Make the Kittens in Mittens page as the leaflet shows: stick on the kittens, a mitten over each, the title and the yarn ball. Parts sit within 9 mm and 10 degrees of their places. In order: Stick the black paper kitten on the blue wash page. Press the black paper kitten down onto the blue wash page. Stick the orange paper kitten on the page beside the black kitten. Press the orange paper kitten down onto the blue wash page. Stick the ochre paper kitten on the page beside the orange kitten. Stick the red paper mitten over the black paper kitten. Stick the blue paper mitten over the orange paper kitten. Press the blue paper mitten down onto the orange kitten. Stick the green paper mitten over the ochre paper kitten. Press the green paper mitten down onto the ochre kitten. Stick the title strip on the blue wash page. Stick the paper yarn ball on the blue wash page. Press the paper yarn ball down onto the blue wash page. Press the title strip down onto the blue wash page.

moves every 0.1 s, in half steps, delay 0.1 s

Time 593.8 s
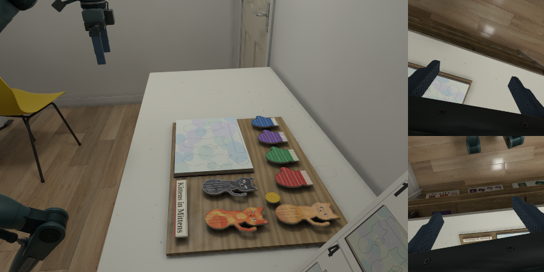C532 R396544365501600500484500599110e368511299 L430562452500600500482500598110e364520485

hold
B502500497
B508499488
B516499475
B523498463
B530497453
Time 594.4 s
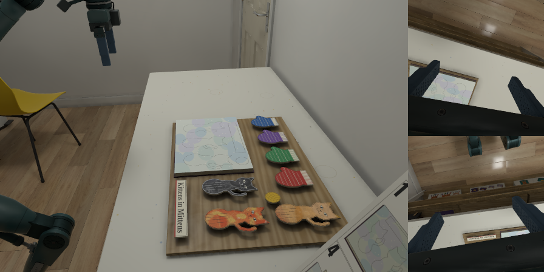C532 R399544362501600500489500599110e367511298 L437561446501600499487501599110e371520484

B536496443
B542495435
B545494429
B547493425
B548493423
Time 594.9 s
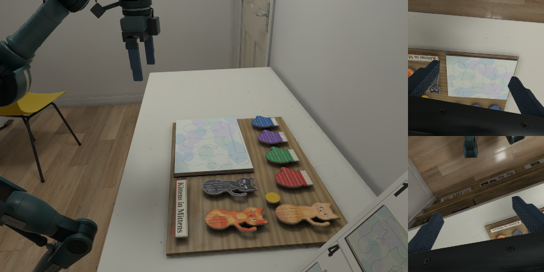C532 R411544342501600500512500599110e365511288 L468562415500600499511501599110e409520468

B549493424
B547494426
B544494429
B540495435
B536496443
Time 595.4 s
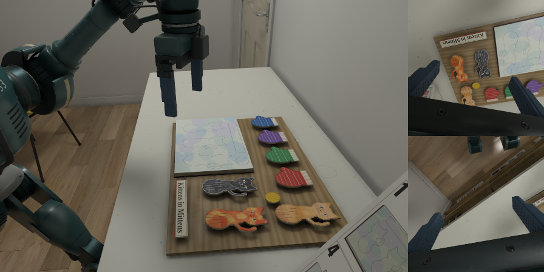C532 R418544315501600500539500592110e359511276 L494562370500600500538500592110e453520437

B530497453
B523498464
B516498475
B508499487
hold
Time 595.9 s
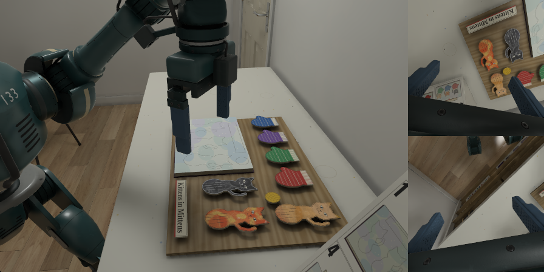C532 R419544301501600500552500585110e355511270 L502562344500600500551500586110e473520413

hold
hold
hold
hold
hold
L499508510500492500500
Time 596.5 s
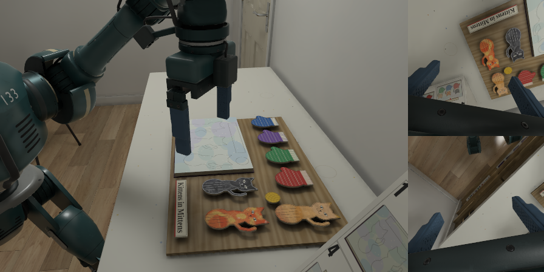C532 R419544301501600500552500585110e354511269 L501562344500600499551500586110e473520413

L497518522500482500500
L495528540500476500500
L490540559500472500500
L489548575500470500500
L487552585500470500500e496512590
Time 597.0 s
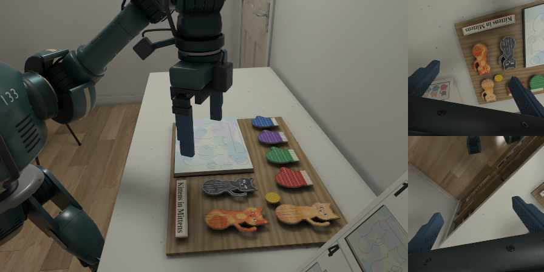C532 R419544301501600500552500585110e354511269 L500568352500600500536500593110e474521423

L486554591500470500500e492516593
L484552591502470500500e496532592
L487544583502470500500e499544584
L491538571500470502500
L493526551500474502500
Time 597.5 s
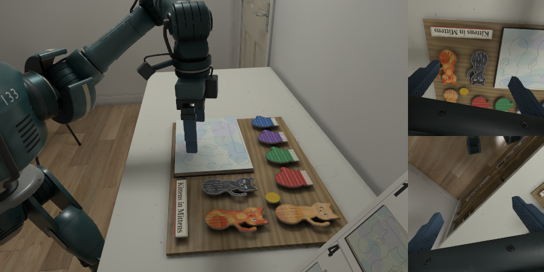C532 R419544301501600500552500585110e354511269 L496582375501600500508500600110e473528447

L494516532502480500500
L497508514502488500500e501514514
hold
hold
hold
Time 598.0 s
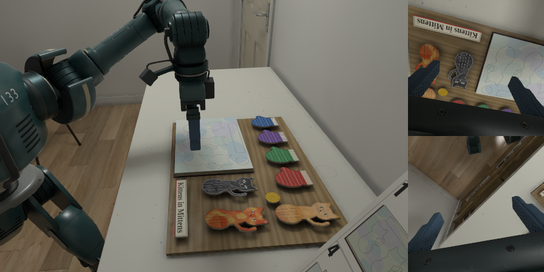C532 R419544301501600500552500585110e354511269 L494586383500600500493500600110e473533455

L506512498500500500460
L512530493500500500460
L519556489500500500460e521528489
L527574482500500500468e529536482
L533584480e527530476
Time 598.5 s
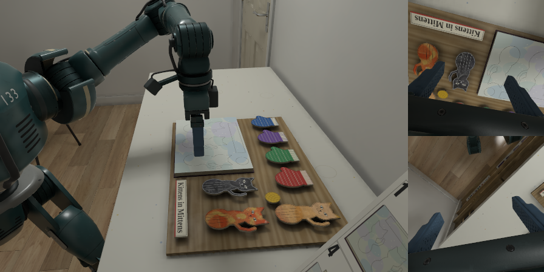C532 R419544301501600500552500585110e354511269 L497592382500600500493500600091e475536454

L535578478
L529558482
L519538487
L510518493
hold
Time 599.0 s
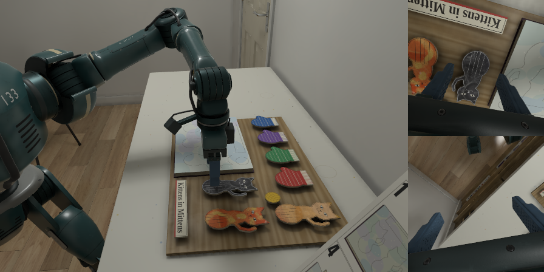C532 R419544301501600500552500585110e354511269 L505610377500600501493499600068e481542447

hold
hold
hold
L500514502500502500500
L500526504
L500532504
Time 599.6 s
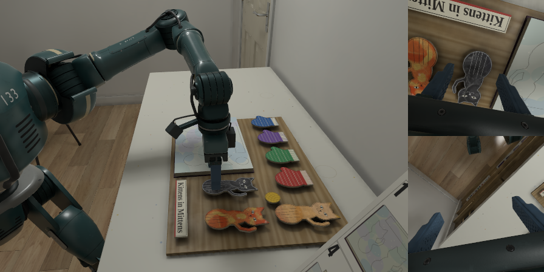C532 R419544301501600500552500585110e354511269 L505613377500600500493500600068e481542447

L500530502e507526508
L498526500
L500520500500502500500
L500512500
L500508500
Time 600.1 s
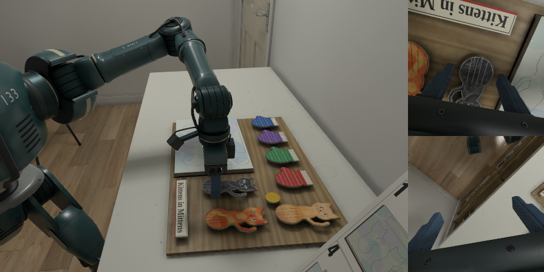C532 R419544301501600500552500585110e354511269 L505619378500600500494500600068e483547447

hold
L500502500
L500500500498500500477
hold
hold
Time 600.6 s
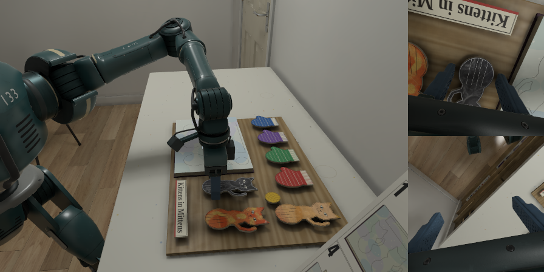C532 R419544301501600500552500585110e354511269 L505620378500600500494500600061e483548447

hold
hold
hold
L500500500500500500493
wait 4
L500488500
L498476504
L495464522500498500500
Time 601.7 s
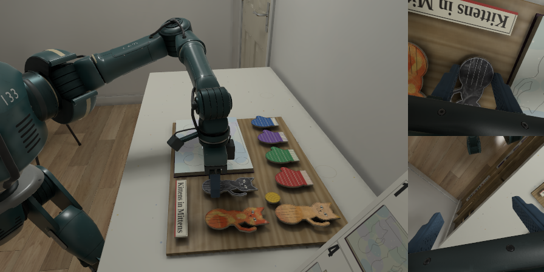C532 R419544301501600500552500585110e354511269 L505619378500600500494500600052e483548448

L491460547
L485466573502496500500
L482474591502496500500
L480484597500496500500
L478490600500496500500
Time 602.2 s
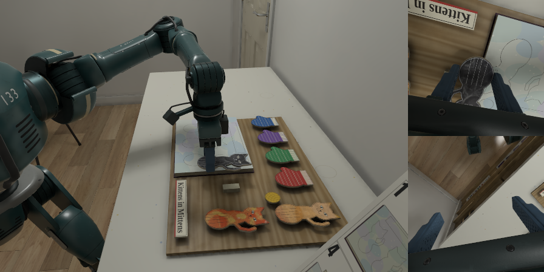C532 R419544301501600500552500585110e354511269 L502610392500600500492500600052e475550463

L479494602502496500500
L479498602502496502500
L479502602502496502500
L479506602502496500500
L478512600502496500500
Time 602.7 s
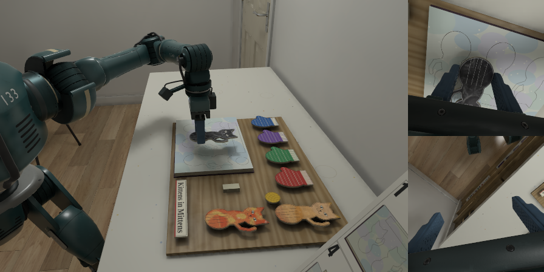C532 R419544301501600500552500585110e354511269 L496609419500600499488501599052e458567483

L478516598502494502500e424558535
L482518587e428538529
L485520575502496500500e431520524
L489518553502496500500e453506515
L492514533e469502510
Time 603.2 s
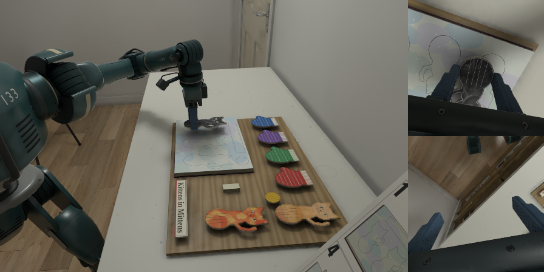C532 R419544301501600500552500585110e354511269 L490613443500600499484501599052e438581492

L497506516500498500500
hold
hold
hold
L502510500
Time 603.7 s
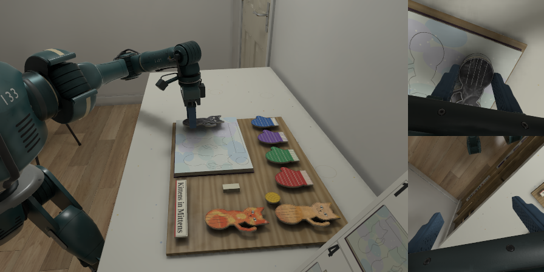C532 R419544301501600500552500585110e354511269 L489615448500600499483501599052e434581493

L502518500
L502518502502500500500e494488504
L502516502e498486502
L500512500e496492502
L500508500
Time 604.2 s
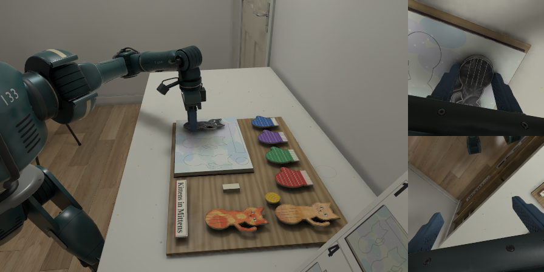C532 R419544301501600500552500585110e354511269 L489618448500600500483500599052e433579494

L500504500
L500504500
hold
L500500500500500500510
L500500500500500500508
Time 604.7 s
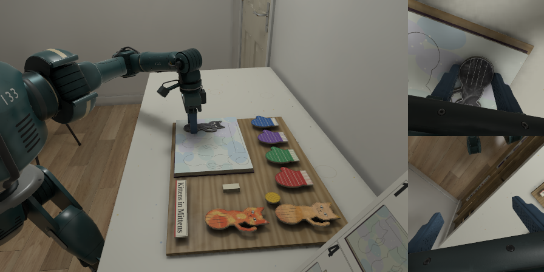C532 R419544301501600500552500585110e354511269 L489620448500600500483500599052e432579494

hold
hold
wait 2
L500492500
L500484502
L499488510e494492502
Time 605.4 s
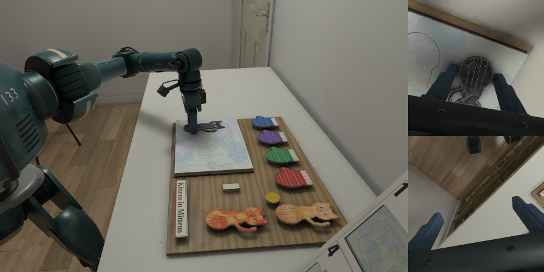C532 R419544301501600500552500585110e354511269 L489619448500600500483500599060e432579494

L497496518e486490505
L495500518e484490505
L497502516e484492505
L499506510e490492503
L500508502e494494502
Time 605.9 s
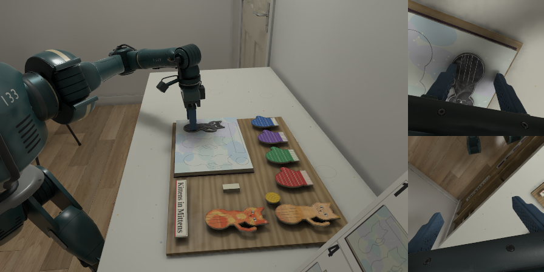C532 R419544301501600500552500585110e354511270 L489618452500600500483500599060e429577495

L500508500e500492500
L500506500e500496500
hold
hold
hold
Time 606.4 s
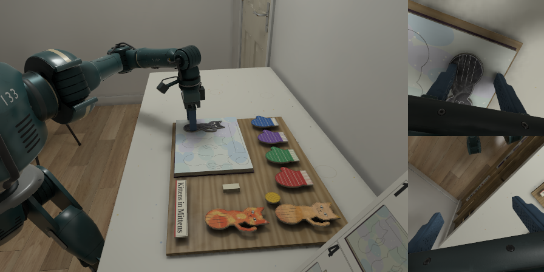C532 R419544301501600500552500585110e354511269 L489619452500600500483500599060e429576495

L500492500
L502480496500500500508
L504470472500502500500
L508466443
L515470417502502500500
L518478403
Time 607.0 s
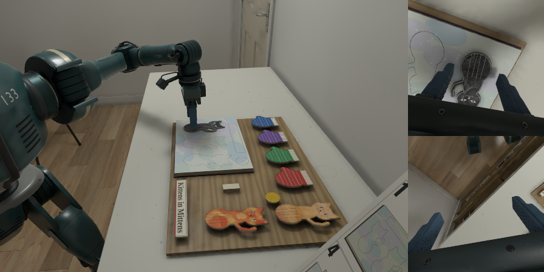C532 R419544301501600500552500585110e354511270 L490613446500600500484500599068e435574494

L517484395500504500500
L517488393
L517490393498502500500
L519492393498502500500
L519496395500504500500e579470427
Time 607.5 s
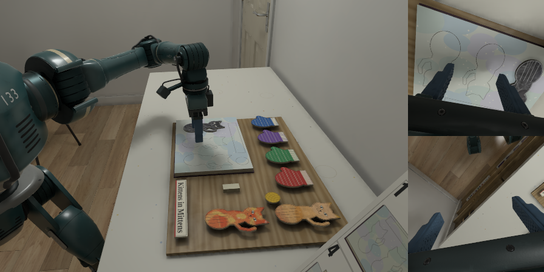C532 R419544301501600500552500585110e354511270 L495609418500600500486500599068e459567482

L517498393
L517498393498502500500
L517500393498504500500
L519500395
L519502393
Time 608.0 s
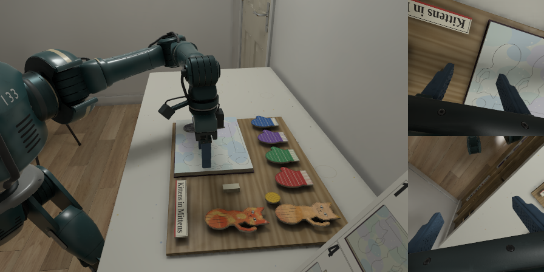C532 R419544301501600500552500585110e354511270 L500608389499600501489499599068e479560460

L517504393498502498500
L517506397498504498500e530488402
L516508407500504500500
L515510421500504500500
L510510443
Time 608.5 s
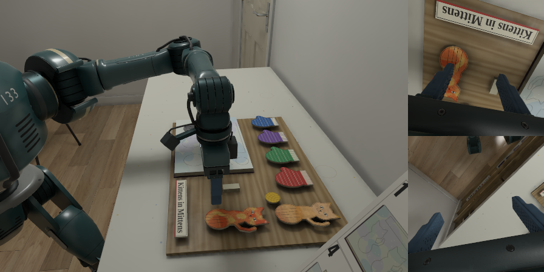C532 R419544301501600500552500585110e354511269 L505609361500600501491499600068e489557433

L508506465
L505502484
hold
L500500500
hold
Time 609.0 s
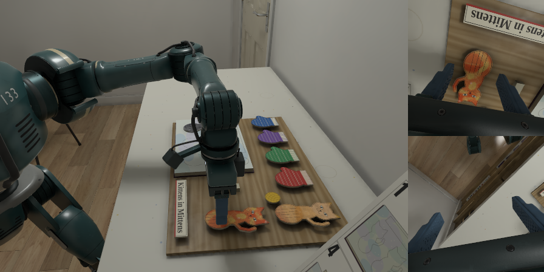C532 R419544301501600500552500585110e354511269 L507611352500600500492500600068e490558425

hold
hold
L500514502500502500500
L500526502
L500532504
L500530502
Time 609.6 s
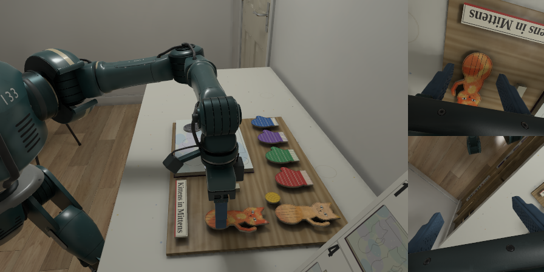C532 R419544301501600500552500585110e354511269 L506614352500600500493500600068e490559425

L500526500
L500520500
L500512500
L500508500
hold
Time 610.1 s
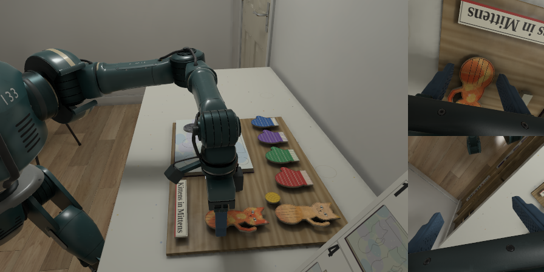C532 R419544301501600500552500585110e354511269 L506620352500600500493500600068e490562425

hold
L500500500500500500477
hold
hold
hold
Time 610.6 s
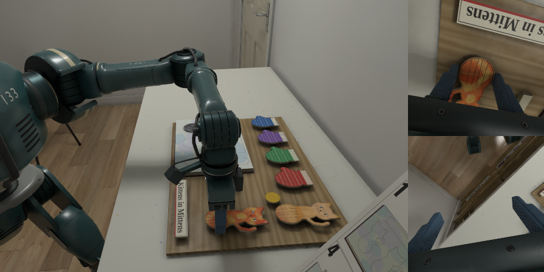C532 R419544301501600500552500585110e354511269 L506620353500600501493499600053e490562425

hold
hold
hold
hold
L500488502
L498474506
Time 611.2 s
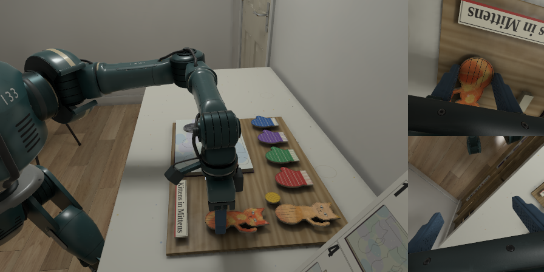C532 R419544301501600500552500585110e354511269 L506620352500600500493500600052e490562425

L494464526
L489462551
L485466577
L480474595
L477484604
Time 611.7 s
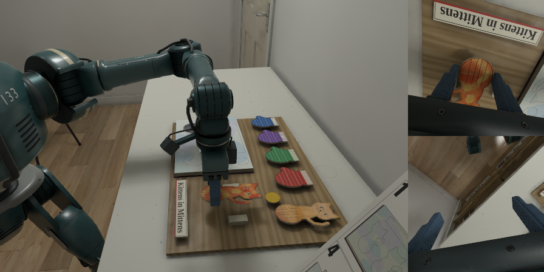C532 R419544301501600500552500585110e354511269 L504611365500600500493500600052e489559436

L477490606e462500597
L479494606
L477498606
L477502606
L479506606
